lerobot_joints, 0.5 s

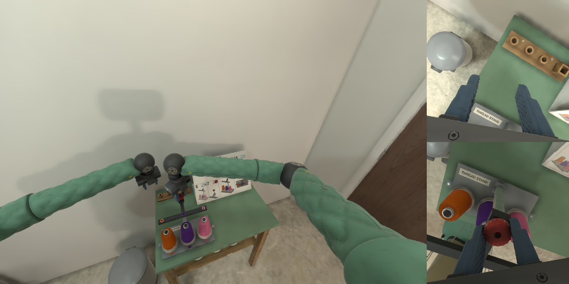R joints 66 16 -82 109 -112 98 38, 601 142 289, 0 0 -100, 79 -61 0, 31. L joints 50 57 -63 118 -129 93 90, 698 323 267, 23 16 -96, 57 -82 0, 47. Torso joints 866. Camera 155 2 886, 84 -3 -54, -4 -100 0
{"right_j1.pos": 66.4, "right_j2.pos": 16.2, "right_j3.pos": -82.5, "right_j4.pos": 109.4, "right_j5.pos": -111.6, "right_j6.pos": 97.7, "right_j7.pos": 37.9, "right_grip.pos": 28, "left_j1.pos": 50.2, "left_j2.pos": 57.0, "left_j3.pos": -63.2, "left_j4.pos": 118.3, "left_j5.pos": -128.9, "left_j6.pos": 92.7, "left_j7.pos": 89.7, "left_grip.pos": 43, "t1.pos": 866.1}

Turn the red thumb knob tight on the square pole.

{"right_j1.pos": 58.9, "right_j2.pos": 14.6, "right_j3.pos": -74.8, "right_j4.pos": 109.3, "right_j5.pos": -117.4, "right_j6.pos": 105.2, "right_j7.pos": 98.5, "right_grip.pos": 0, "left_j1.pos": 50.2, "left_j2.pos": 57.0, "left_j3.pos": -63.2, "left_j4.pos": 118.3, "left_j5.pos": -128.9, "left_j6.pos": 92.7, "left_j7.pos": 89.7, "left_grip.pos": 43, "t1.pos": 866.6}
